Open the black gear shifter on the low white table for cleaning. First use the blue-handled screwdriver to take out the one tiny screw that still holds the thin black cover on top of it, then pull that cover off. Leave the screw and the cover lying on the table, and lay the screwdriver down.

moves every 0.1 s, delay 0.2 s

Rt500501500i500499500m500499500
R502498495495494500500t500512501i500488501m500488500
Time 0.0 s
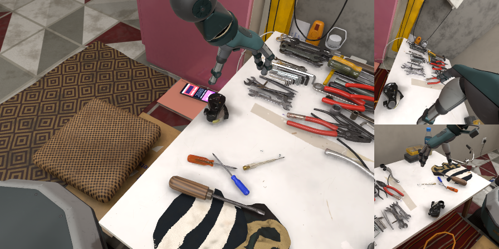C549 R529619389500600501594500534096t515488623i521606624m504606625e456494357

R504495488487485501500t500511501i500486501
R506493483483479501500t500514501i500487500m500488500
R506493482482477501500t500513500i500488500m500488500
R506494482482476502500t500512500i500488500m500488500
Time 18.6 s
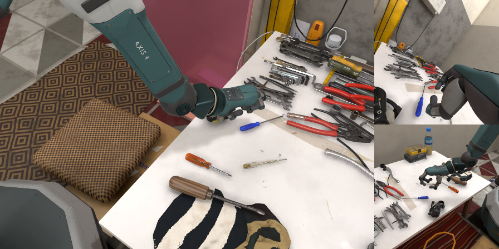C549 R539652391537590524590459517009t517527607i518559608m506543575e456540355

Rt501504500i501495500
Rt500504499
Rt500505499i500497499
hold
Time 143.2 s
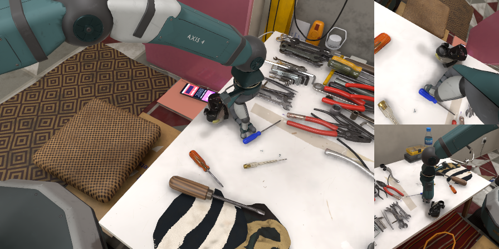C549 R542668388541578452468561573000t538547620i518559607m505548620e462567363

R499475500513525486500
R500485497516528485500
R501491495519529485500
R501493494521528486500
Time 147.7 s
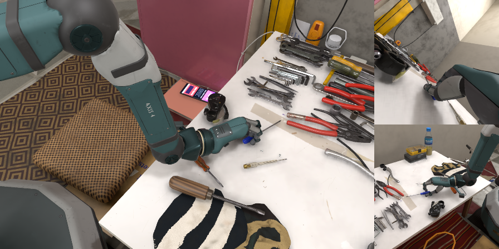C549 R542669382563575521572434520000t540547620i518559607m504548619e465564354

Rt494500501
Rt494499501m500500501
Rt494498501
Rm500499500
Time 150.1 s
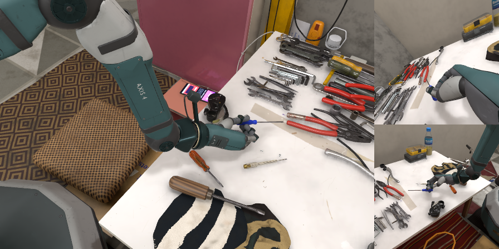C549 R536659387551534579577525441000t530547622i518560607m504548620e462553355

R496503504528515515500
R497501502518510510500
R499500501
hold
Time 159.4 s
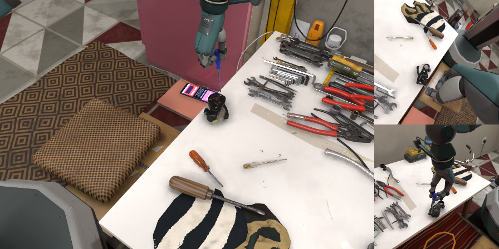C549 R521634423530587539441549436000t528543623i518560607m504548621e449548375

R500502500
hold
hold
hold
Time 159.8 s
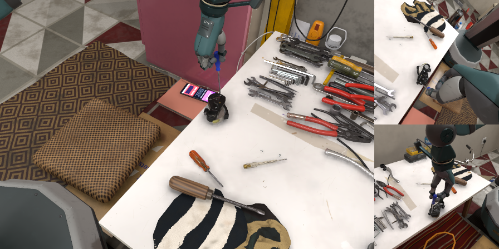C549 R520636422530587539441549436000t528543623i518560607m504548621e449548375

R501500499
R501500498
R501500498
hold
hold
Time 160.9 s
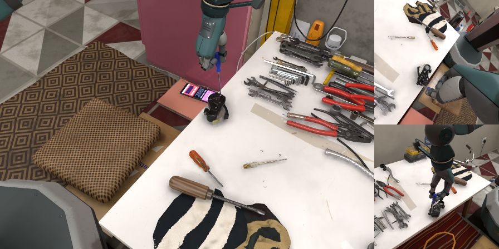C549 R521636422526588540444548432000t528543623i518560607m504548621e450549375

R502500497501485504500
R503499497501486503500
R504499496502486503500
R503500496502485503500
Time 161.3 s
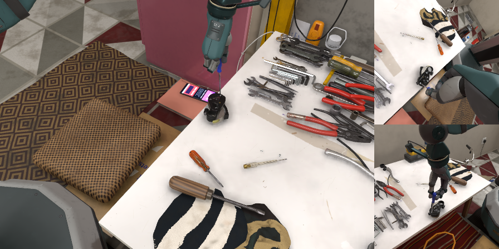C549 R522635421512588545457546422000t528543623i518560607m504548621e452553374

R503500497502485503500
R503499497502486503500
R504500496502486503500
R504500496502486503500
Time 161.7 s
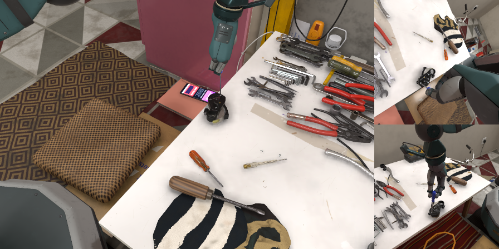C549 R522635419497587549472547416000t528543623i518560607m504548621e454556373

R502500498502491502500
hold
hold
hold
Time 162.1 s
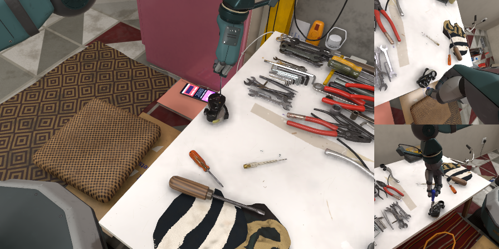C549 R523635418487586550484548414000t528543623i518560607m504548621e456560372

hold
R501499500500500500500
hold
hold
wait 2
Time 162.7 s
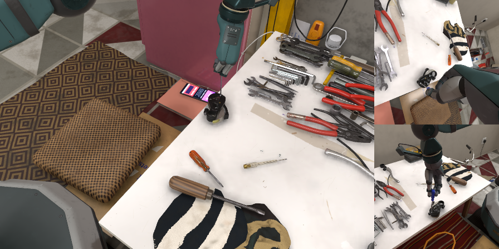C549 R523635418487586550484548414000t528543623i518560607m504548621e456560372

hold
hold
R500501500
hold
R500502500
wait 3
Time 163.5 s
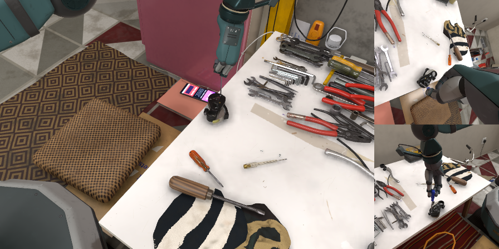C549 R523635418487586550484548414000t528543623i518560607m504548621e456560372

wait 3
R500501500
hold
hold
R501501498501494501500
R502501497503488502500
R503501496504485501500
R503501496504485501500
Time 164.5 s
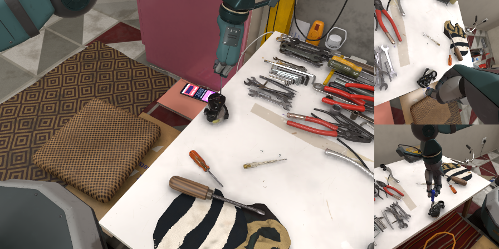C549 R523635418485585550487549414000t528542623i518560607m504548620e456560372

R502501496504485501500
R502502496504485501500
R502501496504485501500
R503501496504485501500
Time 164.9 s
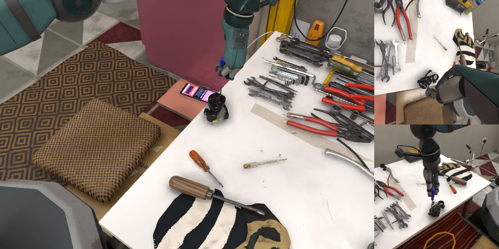C549 R524635416472582550504553415000t528542623i518560607m504548620e457561371

R503501497504485500500
R502501497504485500500
R502501497504485500500
R502502497504485500500
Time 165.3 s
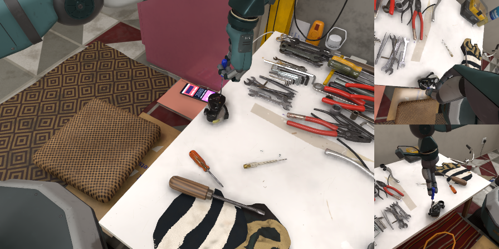C549 R525635414461579547522558421000t528542623i518560607m504548620e458562369

R503502497504484499500
R502501497504484499500
R502501498503485499500
R502501499503485499500
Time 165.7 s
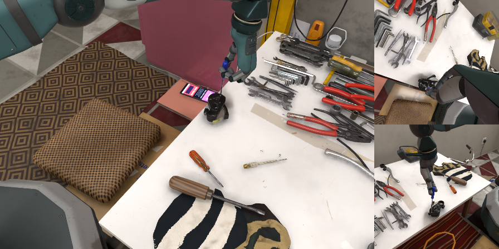C549 R525636413451577542539562432000t528542623i518560607m504548620e458562368

R502502499503484499500
R502502499503484498500
R502501499503484498500
R502501499503485498500
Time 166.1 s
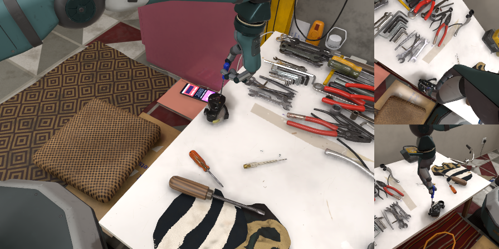C549 R526636412444576533554564445000t528542623i518560607m504548620e459562368

R502501500502490499500
R500501500
hold
hold
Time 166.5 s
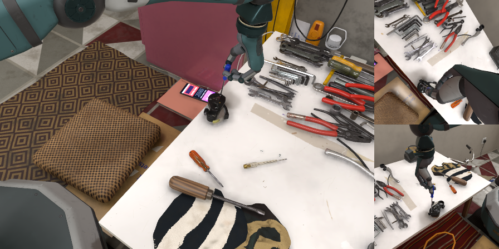C549 R526636411440576525565564459000t528542623i518560607m504548620e459562367

hold
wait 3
R501501501501494499500
R501501500502487499500
R502501500502484498500
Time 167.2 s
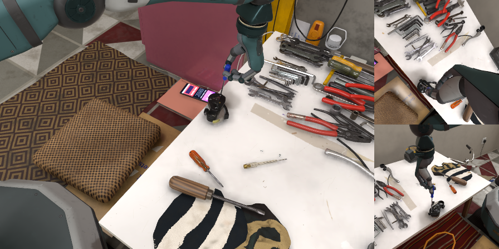C549 R526636411440576524566564461000t528542623i518560607m504548620e459562367

R502501501502484498500
R501501501502483498500
R501501501502483498500
R501501501502483497500
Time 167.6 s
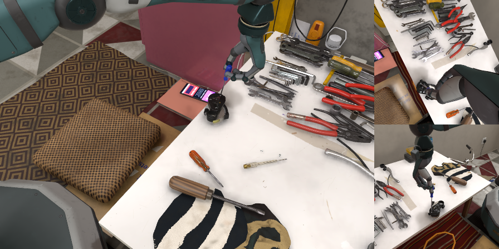C549 R527636410437577512574564479000t528542623i518560607m504548620e459562367

R501501502502484497500
R500501502502484497500
R500501502502483497500
R500501502502482496500
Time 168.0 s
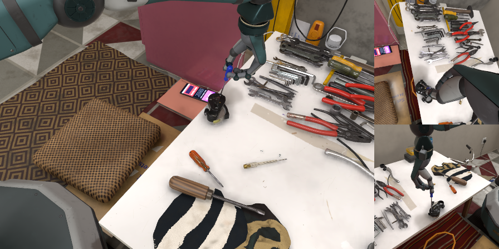C549 R528636410439579499579561500000t528542623i518560607m504548620e459561367

R500500502502483496500
R499500502501483496500
R499500503501483496500
R499500503501483496500
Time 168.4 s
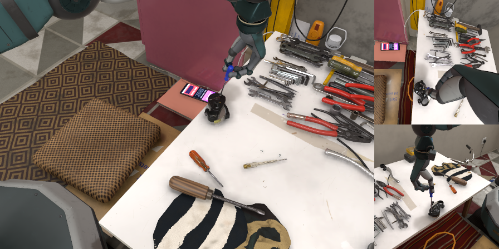C549 R528636410445583487580556522000t528542623i518560607m504548620e458558368

R499501502500484497500
R499501501500490498500
R499501501500496499500
hold
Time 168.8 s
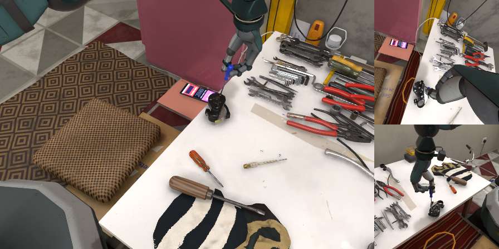C549 R528636411454585475575552540000t528542623i518560607m504548620e456555368

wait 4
R500502501
hold
hold
R499502501
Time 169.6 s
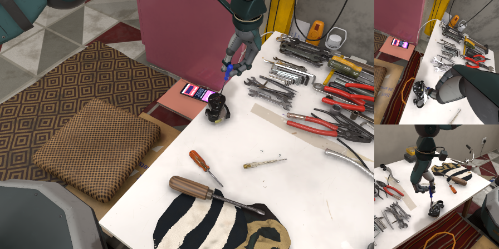C549 R528636411455586475575552542000t528542623i518560607m504548620e456554368

hold
hold
R500502500
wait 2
R499502501500494499500
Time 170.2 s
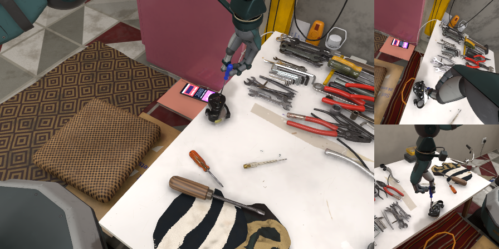C549 R528636411455586475575552542000t528542623i518559607m504548620e456555369

R499502502500488497500
R498501503500486497500
R498501503500486497500
R498502503500486497500
R498502503500486497500
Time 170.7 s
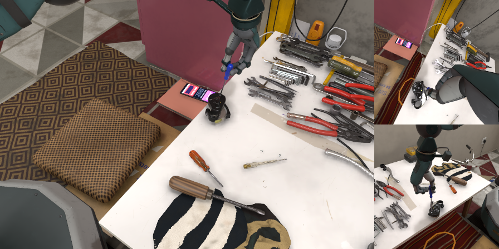C549 R528636412461587469570550552000t528542623i518559607m504548620e455553369

R498501503499486497500
R498501503499486497500
R498502503499486497500
R497502503499485497500
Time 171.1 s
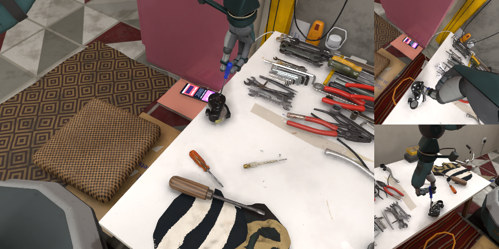C549 R528636413471588462562547563000t528542623i518559607m504547620e454550370

R497502503499485497500
R497502503499486497500
R497502503498486498500
R497502503498486498500
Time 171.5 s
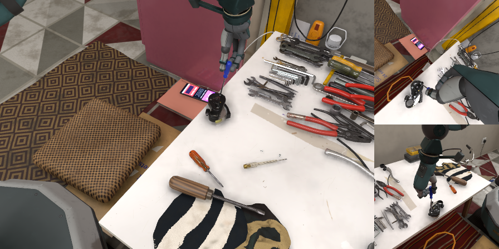C549 R527636414486589456547545576000t528542623i518559607m504547620e452548370

R498502503498486497500
R498502503499487497500
R498502502499491498500
hold
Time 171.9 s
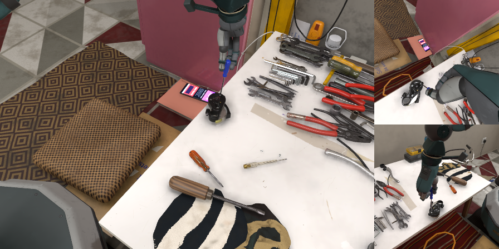C549 R527636415499588452532546583000t528542623i518559607m504547620e451546371

hold
hold
hold
R498502501499493499500
R497502503497485498500
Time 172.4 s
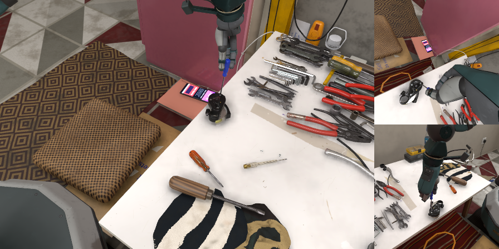C549 R527636415504587451526546585000t528542623i518559607m504547620e450545371

R496502504497481497500
R496502504497481497500
R496502503496481498500
R496502504496481498500
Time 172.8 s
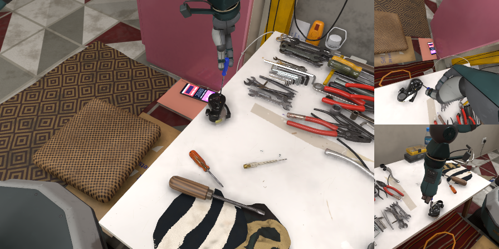C549 R526636417518585451510548587000t528542623i518559607m504548620e449544372

R496502504496480498500
R495503503496480498500
R495503503496481498500
R496502503496481498500
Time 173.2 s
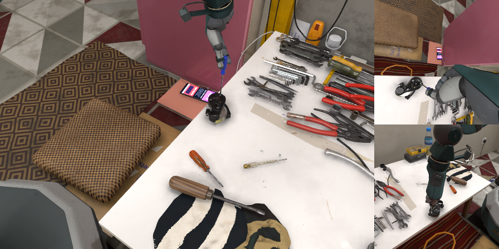C549 R525636418534582453487553584000t528542623i518559607m504547620e448542373

R496503503496481499500
R496503502496481499500
R496503502496481499500
R496503502496481500500
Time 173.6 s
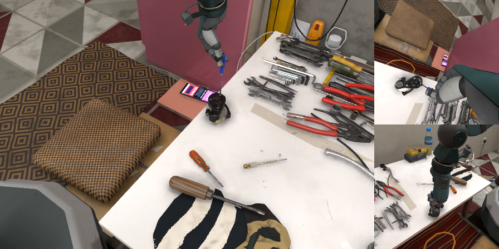C549 R524636420548578460466558574000t528542623i518559607m504547620e446541374

R496503502495482500500
R497503501495482500500
R497502501495481501500
R497502501495481501500
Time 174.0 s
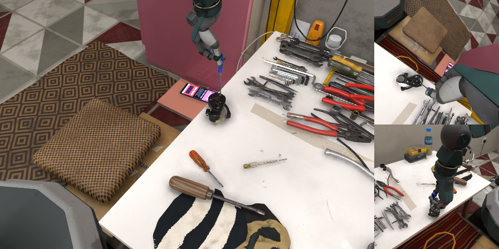C549 R523636421557576469451562561000t528542623i518559607m504547620e445540375

R498503501496482501500
R498503501496482501500
R498502500496482501500
R498502500496482502500
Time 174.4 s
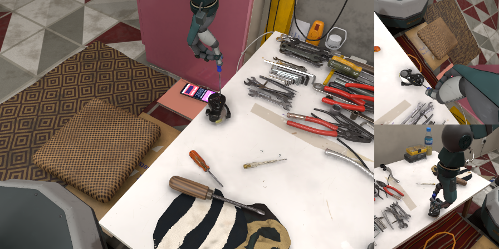C549 R522636422564575482435565539000t528542623i518559607m504547620e445540376

R498502500496482502500
R499502500496482503500
R499502499496482503500
R499502499496482503500
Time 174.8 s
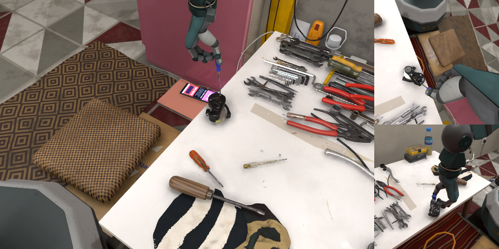C549 R521636423566575494427565519000t528542623i518559607m504548620e444540376

R500502499496482503500
R500502499497482503500
R500502499497483503500
R501501498497483504500
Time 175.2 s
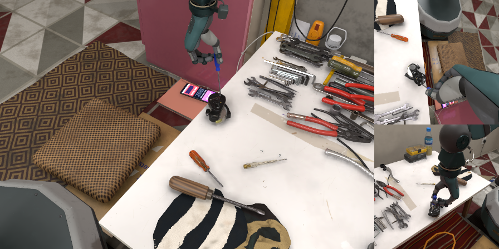C549 R520636423563578507422563495000t528542623i518559607m504548620e445542376

R502501498497483504500
R501501498498484504500
R501502498498490503500
R501502499499496501500
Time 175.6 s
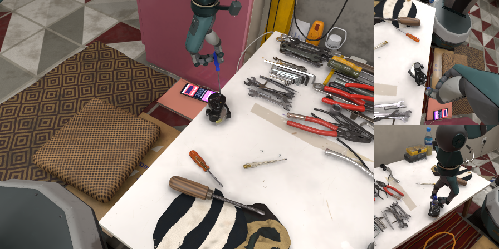C549 R520636424554581520424558471000t528542623i518559607m504548620e446543376

hold
hold
hold
R500500499
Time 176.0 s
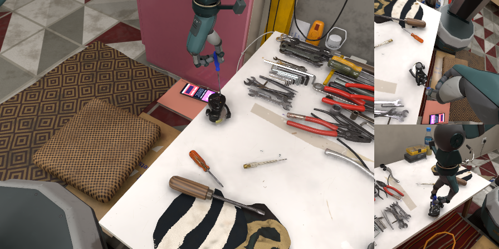C549 R520636424552582523425557465000t528542623i518559607m504548620e447544376

R500498499
R501496499
R501495500500504499500
R500496501503521496500
R499498502506540492500
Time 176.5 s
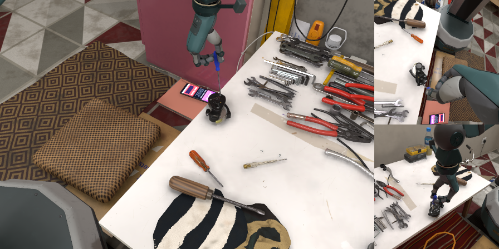C549 R520636423552583522425556466000t528542623i518560607m504548620e447544376

R500499502509551492500
R503499501510554493500
R505499498511554496500
R507498496512555497500
